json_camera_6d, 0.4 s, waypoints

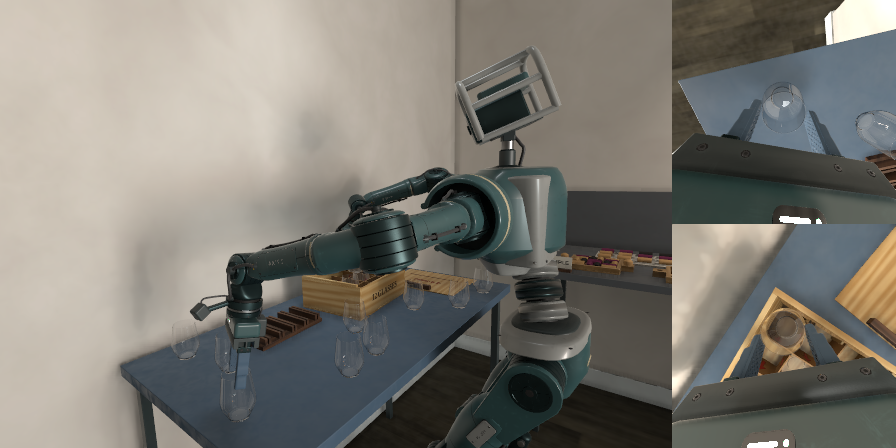R 75 112 1468, -2 88 47, 99 -6 15, 58. L -194 292 732, -12 99 8, -40 -12 91, 62. Base. Camera 1281, -4 -99 -15
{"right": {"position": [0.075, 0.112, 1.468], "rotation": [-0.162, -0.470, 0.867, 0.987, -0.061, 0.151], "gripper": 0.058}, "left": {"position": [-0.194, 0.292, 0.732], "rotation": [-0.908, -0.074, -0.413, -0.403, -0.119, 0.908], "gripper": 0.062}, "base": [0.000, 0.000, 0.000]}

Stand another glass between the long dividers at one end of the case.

{"right": {"position": [0.076, 0.139, 1.474], "rotation": [-0.162, -0.471, 0.867, 0.987, -0.060, 0.151], "gripper": 0.051}, "left": {"position": [-0.194, 0.292, 0.732], "rotation": [-0.914, -0.070, -0.399, -0.389, -0.121, 0.913], "gripper": 0.053}, "base": [0.000, 0.000, 0.000]}
